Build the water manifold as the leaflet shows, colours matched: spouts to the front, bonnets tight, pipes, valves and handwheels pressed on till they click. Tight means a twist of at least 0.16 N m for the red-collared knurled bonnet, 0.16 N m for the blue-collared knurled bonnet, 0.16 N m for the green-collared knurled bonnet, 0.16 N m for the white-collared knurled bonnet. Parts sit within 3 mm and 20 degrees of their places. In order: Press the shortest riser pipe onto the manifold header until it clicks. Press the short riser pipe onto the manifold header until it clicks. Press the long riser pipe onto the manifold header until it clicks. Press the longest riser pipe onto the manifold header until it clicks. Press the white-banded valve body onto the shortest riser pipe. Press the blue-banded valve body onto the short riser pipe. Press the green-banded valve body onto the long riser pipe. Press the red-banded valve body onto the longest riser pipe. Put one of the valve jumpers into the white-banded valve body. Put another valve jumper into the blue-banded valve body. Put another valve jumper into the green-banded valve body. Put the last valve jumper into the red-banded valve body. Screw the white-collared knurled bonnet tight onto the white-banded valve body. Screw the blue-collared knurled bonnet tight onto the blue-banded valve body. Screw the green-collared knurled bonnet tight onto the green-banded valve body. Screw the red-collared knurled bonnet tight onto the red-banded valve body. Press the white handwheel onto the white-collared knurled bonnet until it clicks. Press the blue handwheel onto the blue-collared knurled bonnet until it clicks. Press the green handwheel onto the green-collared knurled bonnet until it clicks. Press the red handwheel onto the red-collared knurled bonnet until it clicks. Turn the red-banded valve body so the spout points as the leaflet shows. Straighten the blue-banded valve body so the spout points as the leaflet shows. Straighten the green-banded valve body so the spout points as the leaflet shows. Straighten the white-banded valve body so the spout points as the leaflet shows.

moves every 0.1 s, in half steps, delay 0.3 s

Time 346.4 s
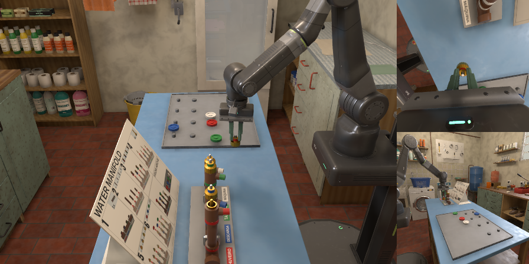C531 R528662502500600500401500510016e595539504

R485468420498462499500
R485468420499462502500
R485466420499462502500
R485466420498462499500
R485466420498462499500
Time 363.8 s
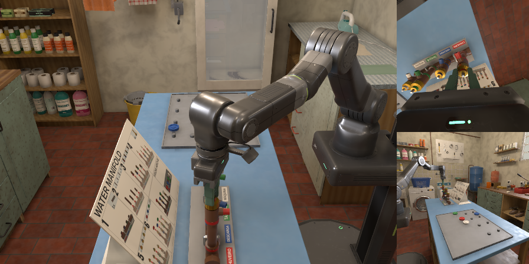C531 R505641404499600500464500407022e580569457

R501516503500610500500
R501516503500610500500
R501516503500610500500
R501516503500610500500
R501516503501610498500
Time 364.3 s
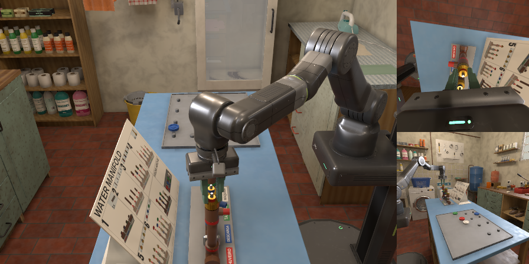C531 R505641404500600500400500490022e580569457

R503516503501610498500
R503516503500610500500
R503516503500610500500
R503516503501610498500
R501516503501608498500
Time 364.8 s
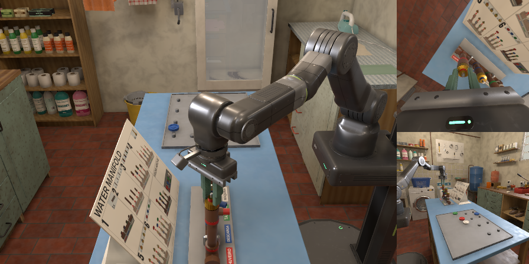C531 R505641404500600500438500579023e580569457

R501516503501608498500
R503516503501610498500
R503516503501610498500
R503516503500610500500
R503516503500610500500
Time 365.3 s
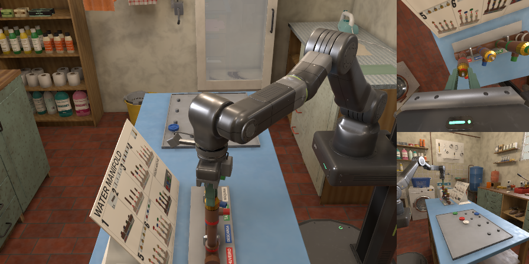C531 R504641404500600500533500595023e580569457

R503516503499610497500
R501516503499610497500
R504516502501602498500
R504516502500566500500
hold
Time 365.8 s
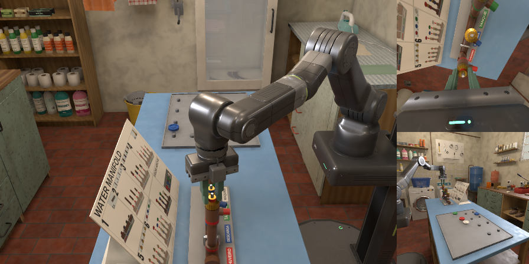C531 R504641404500600499597500523022e580569457

R503516503501506498500
hold
R502516501
hold
hold
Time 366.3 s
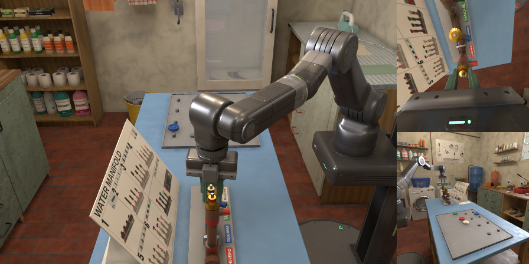C531 R505641404499600500599501485022e580569457

R503512503
R503506503
R504500502
R504494502500500500500
R503492503500472500500
R503492503500430500500
R503496503500404500500
R502498501500394500500
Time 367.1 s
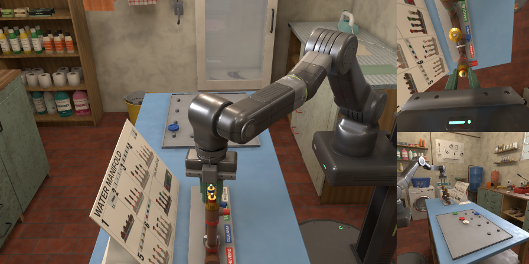C531 R505641404500600500599500485022e580569457

R502498501500392500500
R503498503500392500500
R503498503500394500500
R501498503500394500500
R502500501500392500500
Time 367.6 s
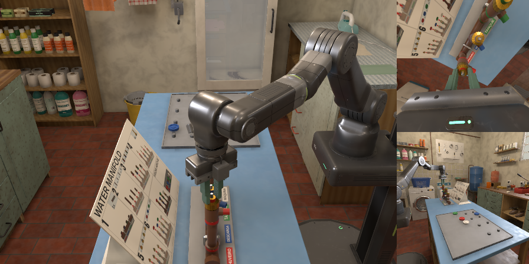C531 R505641404500600500577500563022e580569457

R504498502500392500500
R503498503500392500500
R503498503500394500500
R501498503500394500500
R502498501500392500500
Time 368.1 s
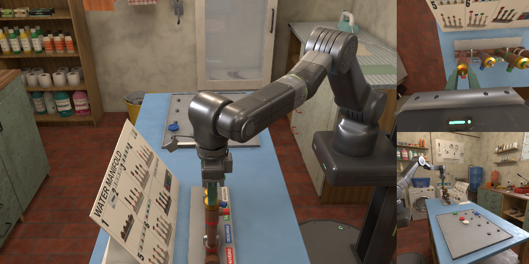C531 R505641404500600500488500599022e580569457

R501498503500392500500
R503498503500394500500
R503498503500394500500
R502498501500392500500
R502498501499392502500
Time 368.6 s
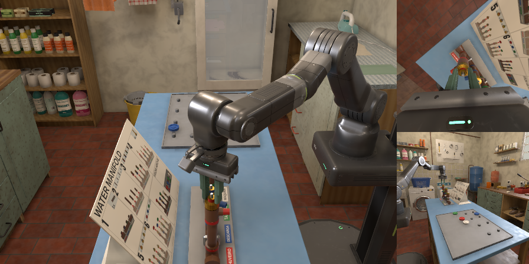C531 R505641404500600500410500544022e580569457

R502498501499394502500
R503496503500394500500
R503498503500392500500
R501498503500392500500
R502498501500394500500
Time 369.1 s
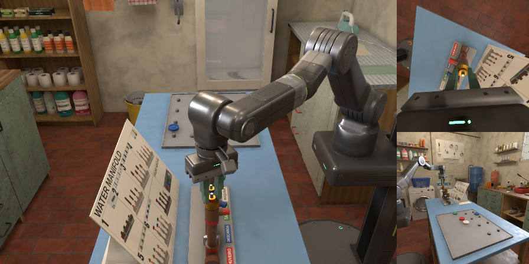C531 R505641404500600500415500448022e580569457

R502504501500422500500
R503508503499464502500
R503512503
R503514503
R502516501501526498500
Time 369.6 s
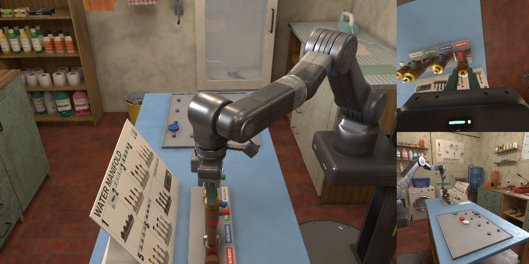C531 R505641404500600500490500401022e580569457

R502516501501566498500
R501516503501594498500
R503516503500604500500
R503516503500604500500
R501516503501604498500
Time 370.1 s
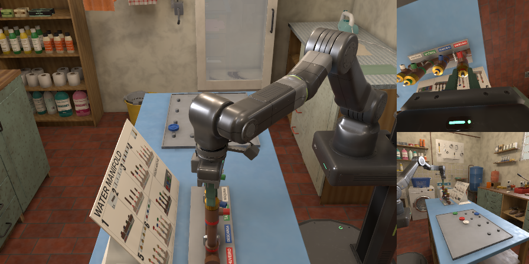C531 R505641404500600500472500404023e580569457

R501516503501604498500
R501516503501604498500
R503516503500604500500
R503516503500602500500
R501516503501602498500
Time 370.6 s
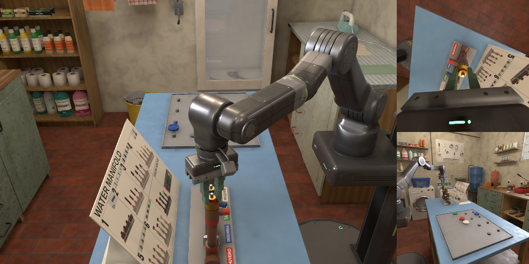C531 R505642404500600500406500466023e580569457

R501516503501604498500
R501516503501604498500
R503516503500604500500
R503516503500604500500
R503516503501604498500
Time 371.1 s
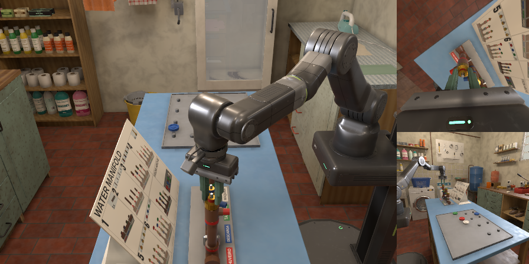C531 R505642404500600500417500556023e580569457

R501516503501604498500
R501516503501604498500
R503516503500604500500
R503516503500602500500
R503512503501576498500
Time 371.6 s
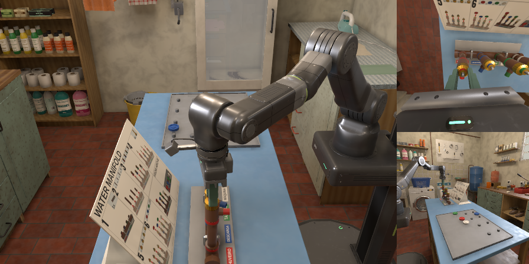C531 R505642404500600500497500600023e580569457

R501506503501538498500
R501502503
R503498503
R503496503
R503494503500500500477
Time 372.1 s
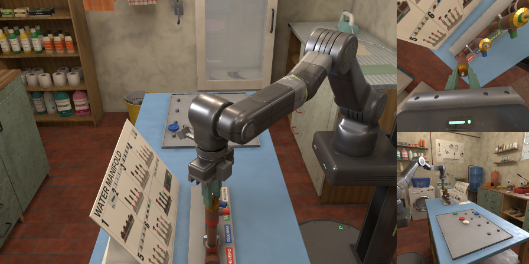C531 R505642404500600500564500577023e580569457

hold
hold
hold
hold
hold
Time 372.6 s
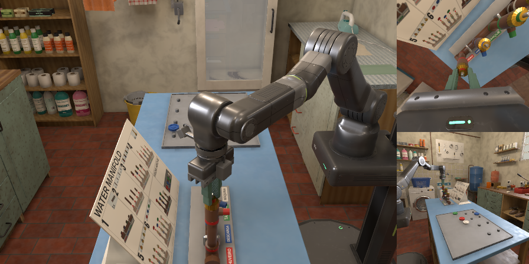C531 R505641404500600500564500577017e580569457

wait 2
R502510501
R502520501
R504530502
R503536503500508500500
R502534501501546498500
R502536501501588498500
R502536501501608498500
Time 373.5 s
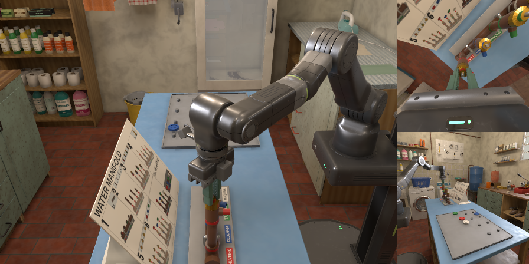C531 R505642404499600500565501576017e580569457

R501536503501604498500
R500536500501566498500
R502536501501526498500
hold
hold
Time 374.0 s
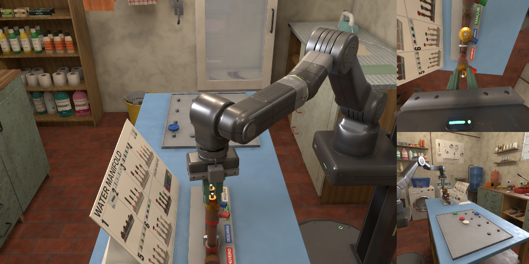C531 R505642404499600500599501510017e580569457

R499530502
R499524502
R501518503
R501514503501502498510
R501512503500500500507
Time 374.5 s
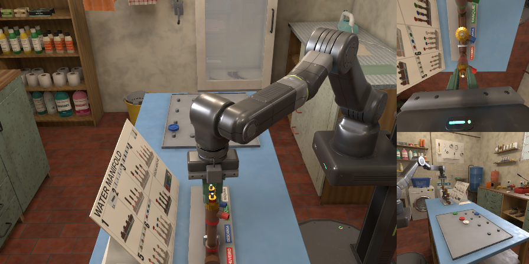C531 R505642404499600500600501506017e580569457

R503512503500500500500
R504512502
hold
hold
hold
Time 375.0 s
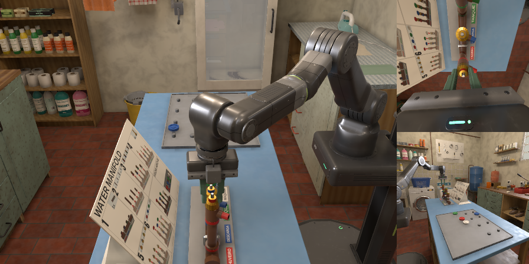C531 R505642404499600500600501506026e580569457

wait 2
R503482503
R504450506501500498540
R504430517500498500540
R503436534500494500540
R503460566500490500540
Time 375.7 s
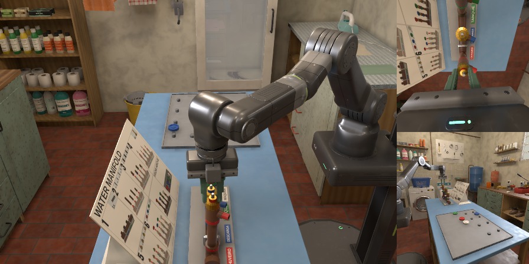C531 R504639404500600500600500505024e580569457

R505484593500488500540
R506506606500488500540
R506518606500488500529
R506524606500488500500
R506524606500488500500
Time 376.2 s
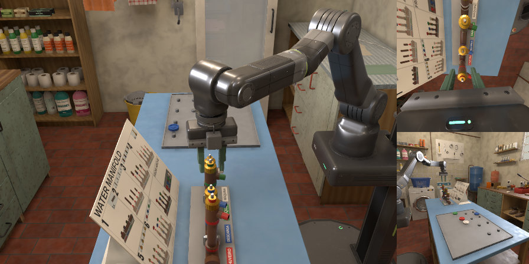C531 R505629420500600500599500513047e584559466

R506524606500488500500
R506524606500488500500
R505526604500490500500
R505528604502490501500
R505530604503488499500
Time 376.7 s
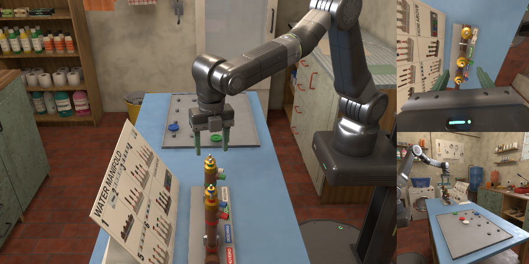C531 R506636448500600499597500524065e588549481

R507530604501488498500
R507532604500488500500
R505530604502488501500
R505530604502488501500
R505532604500488500500
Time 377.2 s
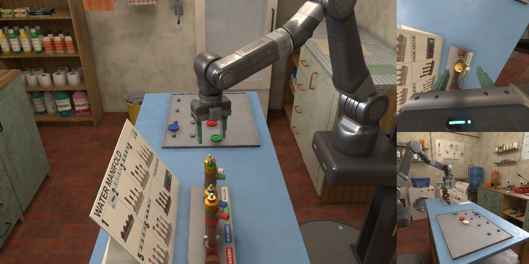C531 R507644476501600499594500535065e588545493

R506532602500488500500
R506530602500488500500
R505530604502488501500
R505532604502490501500
R506532602502490501500
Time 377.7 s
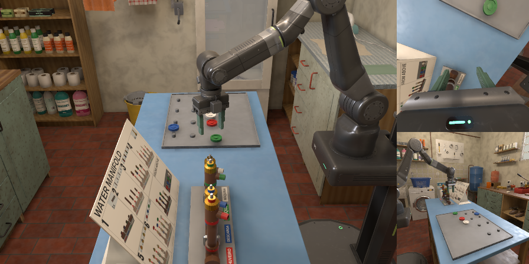C531 R508653504500600499589500545065e586544504

R506530602500488500500
R506530602500488500500
R506532602502488501500
R506532602502488501500
R506530602500488500500
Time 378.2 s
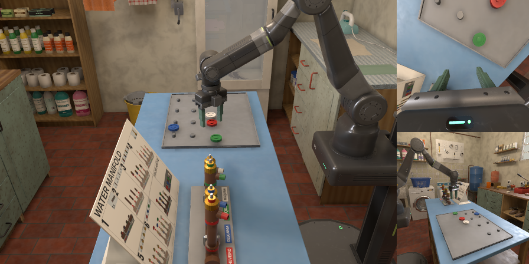C531 R509662532500600499584500555065e581546515

R503530603500488500500
R506532602502490501500
R504532601502490501500
R506530600502488501500
R506530602502488501500
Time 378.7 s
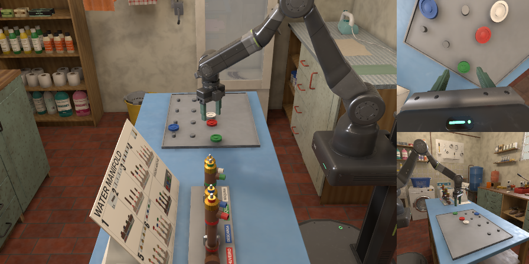C531 R510670560500600499577500564065e575551528

R506530602502488501500
R505532599500488500500
R505532593500490500500
R504528569502492501500
R502518538502494501500
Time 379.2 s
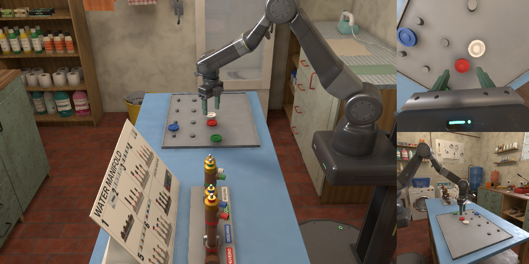C531 R511679587500600500570500572065e569560544

R502508512
hold
hold
hold
hold
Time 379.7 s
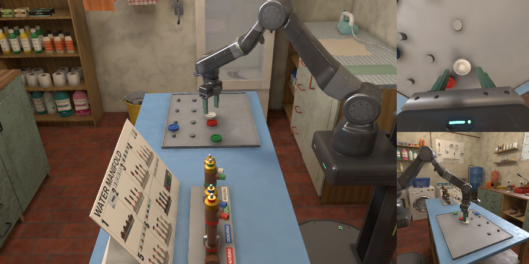C531 R511685600500600499565500576065e566567554

hold
R502498496
R500498494
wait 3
R501518498
R500536500
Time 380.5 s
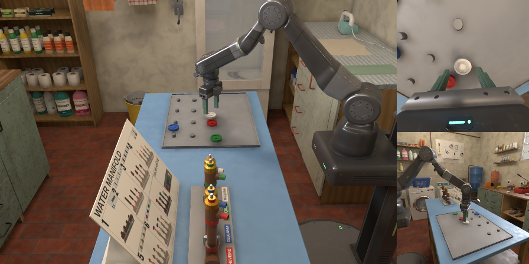C531 R511685600500600500566500576065e566567554

R500540500
R500530500
R503516497
R503504497
hold
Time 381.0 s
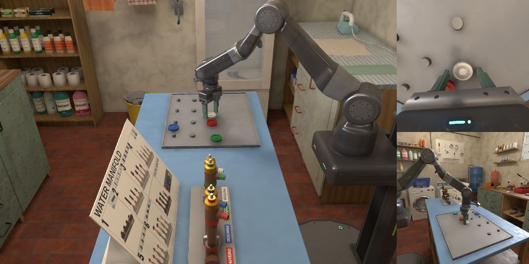C531 R511692600500600500566500576065e564571555

R501498498500500500460
R501498498500500500460
R501498498500500500460
R503498499500500500460
R503498499500500500490
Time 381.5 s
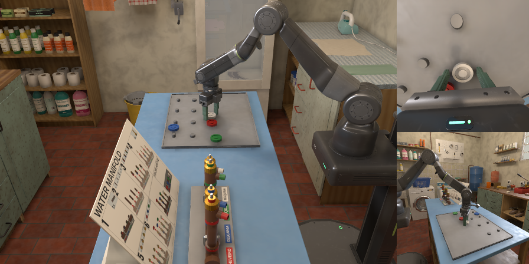C531 R511694600500600500566500576065e563572555

R503498499502500501490
R501498498502500501490
hold
hold
hold
hold
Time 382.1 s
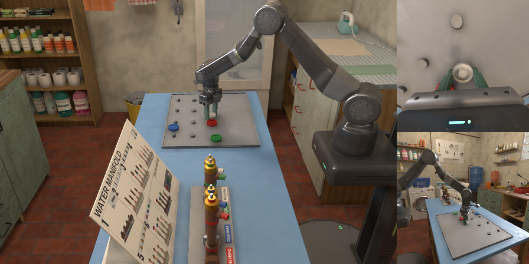C531 R511694600500600500566500576045e563572555

hold
R503486499
R502472496
R500454485500496500500
R499442465500490500500
R497444434500488500500
R495456407500486500500
R491462395498484499500
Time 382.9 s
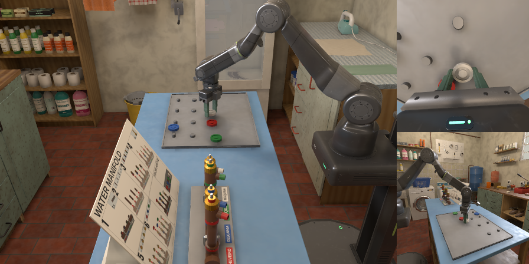C531 R511688599500600500565500576045e565569554

R492462393498484499500
R494462394500484500500
R494462394500484500500
R493462396498486499500
R493462396498486499500
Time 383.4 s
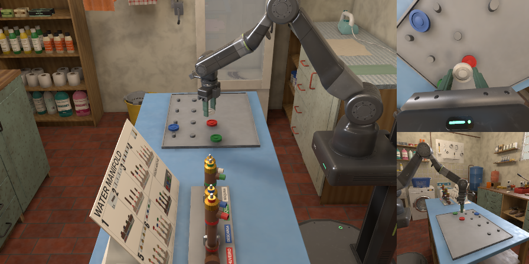C531 R509676576500600500554500584045e569558539

R493462396500484500500
R491462395500484500500
R494462394498484499500
R493462396497484501500
R493462396499486502500
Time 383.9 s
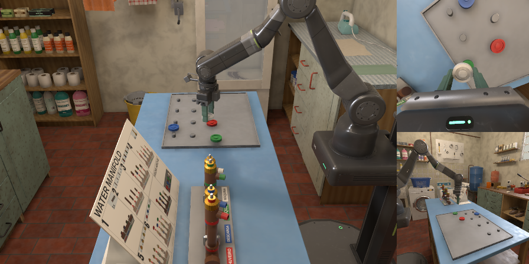C531 R506667550500600500543500590045e575550523

R491462395500486500500
R491462395498484499500
R493462397498484499500
R493462396500484500500
R493462396500484500500
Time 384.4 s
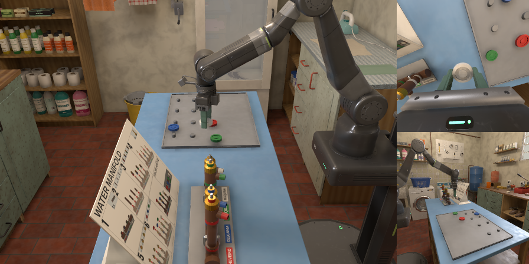C531 R504656519500600501528499596045e581547510

R493462396498484499500
R493466397497486501500
R493480396499486502500
R494496400500484500500
R496510427498488499500
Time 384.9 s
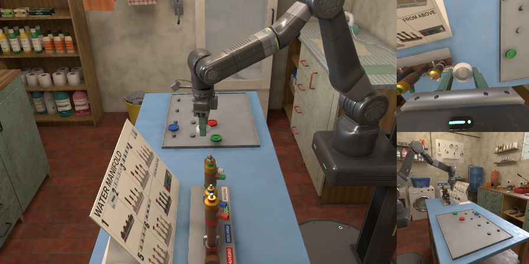C531 R501646491501600500513500599045e584546499

R497514460498494499500
R501508487
R503502499
R503498503499500502500
hold
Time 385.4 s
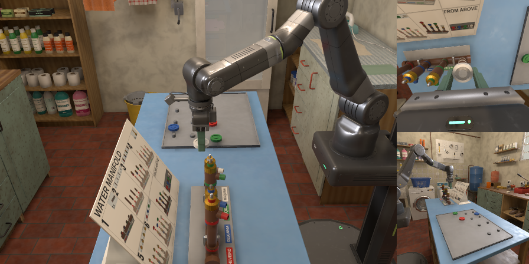C531 R499646469501600500502500600045e582550489

hold
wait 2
R503498503
R502498505
hold
hold
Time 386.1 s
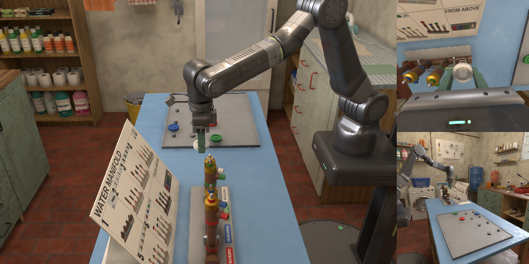C531 R499646468500600500502500600045e582550489

hold
R514504502
R528508501
R533510498
R529510497
R518514499
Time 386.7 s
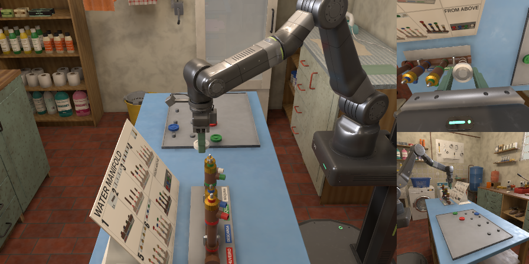C531 R500647469500600500502500600045e582550489

R508518501
R504520502
R502518501
R502518501
R503518503
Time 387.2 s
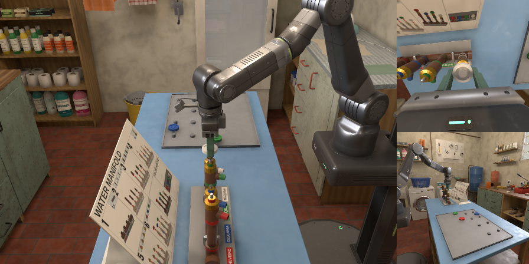C531 R506650468500600500502500600045e585548489

R503512503
hold
R502504501
hold
R502504501500500500517
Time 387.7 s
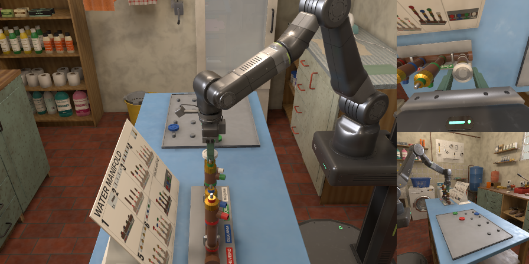C531 R506655468500600500502500600045e583549488

hold
hold
hold
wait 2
R503494503
R503474503
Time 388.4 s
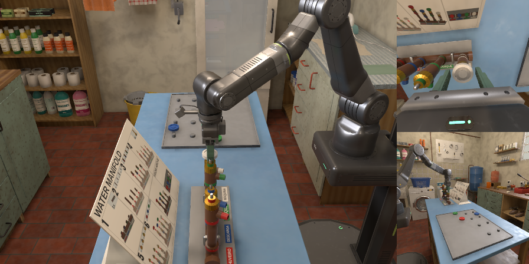C531 R506656468500600500502500600062e583550488

R501458503
R501464503
R502482501
R502494501
hold
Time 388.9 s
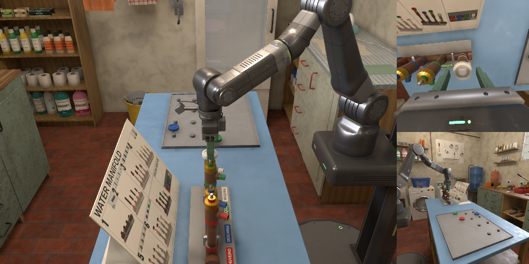C531 R506652468500600500502500600062e585548489

R503498503500500500468
R502498501
hold
hold
hold
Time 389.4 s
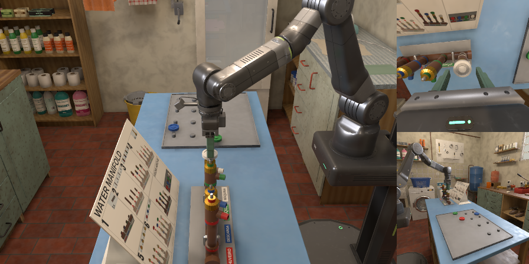C531 R506649468500600500502500600060e585548489

hold
R503500503
R503508503
R501516503
R502520501
R502520501
R502524501
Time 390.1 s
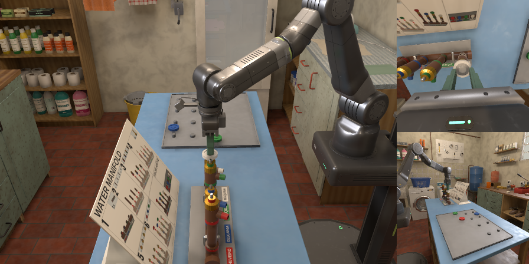C531 R506649468500600500502500600030e585548489

R502532501
hold
hold
R502506501
R501480503501500498536
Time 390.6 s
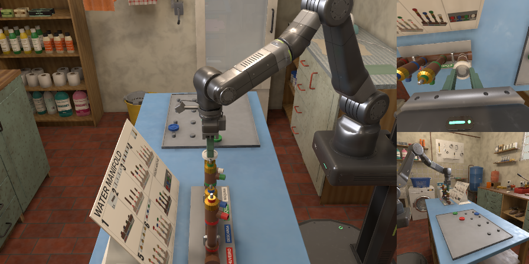C531 R506652468499600500502500600030e584548489

R497454514500496500500
R493440532499492502500
R484462560500490500500
R474490584500490500500
R469516596500488500500
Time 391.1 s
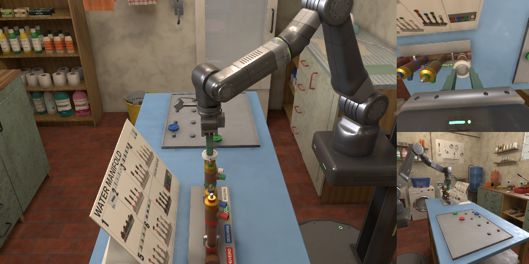C531 R505648469500600500501500600030e585547490

R469530596500488500500
R470538594500488500500
R470540594500488500500
R472538594502488501500
R470540594502488501500
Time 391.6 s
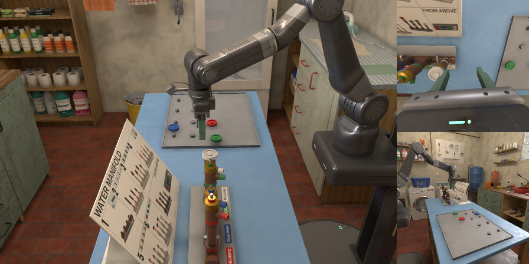C531 R498647490500600500490500600066e581548499

R470540594500488500500
R470538594499488502500
R470538594501488503500
R471538592502488501500
R469540591502488501500
